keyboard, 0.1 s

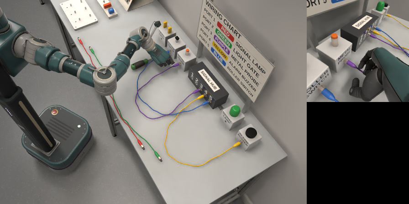R 76 1234 1002, 31 90 30, 68 1 -74, 14, tips 17 26 107, 17 67 108, 6 43 74, -10 40 66, -22 39 59. Base. Camera 1300, 0 86 52, 100 0 0

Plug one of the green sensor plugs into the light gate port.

> a11 w6 q4
